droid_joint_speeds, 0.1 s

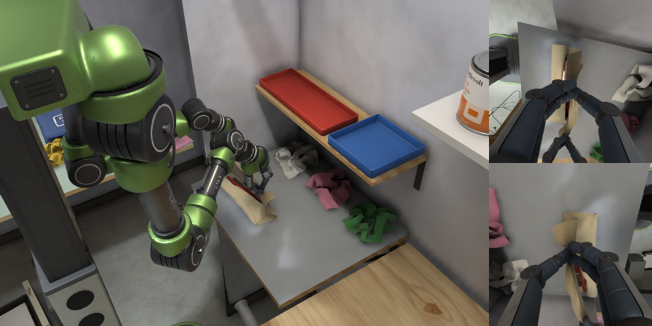R joints -42 2 100 -31 -67 -135, 468 43 1002, 11 0 -99, -99 0 -11, 0, tips 0 -5 145, 12 5 147, -12 5 147. L joints -5 -16 120 -9 -60 -168, 449 203 1022, 10 0 -99, 99 9 10, 0, tips 0 4 145, 12 0 145, -12 -4 147. Torso joints 816. Base. Camera -50 -884 1997, 35 68 -64, 86 -50 -7

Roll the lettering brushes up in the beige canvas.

[-0.11, -0.14, 0.09, -0.11, 0.03, 0.14, 1.00, 0.000, 0.000, 0.000, 0.000, 0.000, 0.000, 0.000, 0.000, 0.000, -0.04, -0.25, 0.08, -0.05, 0.25, 0.09, 1.00, 0.000, 0.000, 0.000, 0.000, 0.000, 0.000, 0.000, 0.000, 0.000, 0.000, 0.000, 0.000, 0.00]
